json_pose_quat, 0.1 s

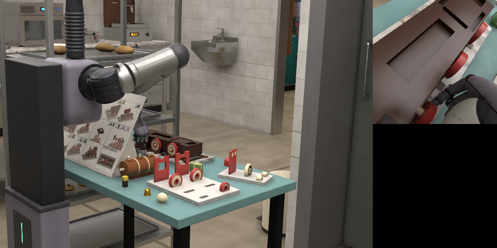R 360 55 44, 17 47 -87, 6 -88 -46, 18, tips 13 18 104, 13 60 105, 5 38 53, -8 36 48. Base. Camera -942 -1682 615, 65 73 -22, 75 -66 2
{"arm": {"position": [0.360, 0.055, 0.044], "rotation": [0.241, -0.966, -0.008, -0.092], "gripper": 0.018, "thumb": [0.013, 0.018, 0.104], "index": [0.013, 0.060, 0.105], "middle": [0.005, 0.038, 0.053], "ring": [-0.008, 0.036, 0.048]}, "base": [0.000, 0.000, 0.000]}

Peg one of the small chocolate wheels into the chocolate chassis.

{"arm": {"position": [0.361, 0.055, 0.044], "gripper": 0.003, "thumb": [0.013, 0.028, 0.102], "index": [0.014, 0.050, 0.103], "middle": [0.005, 0.037, 0.053], "ring": [-0.008, 0.035, 0.048]}}
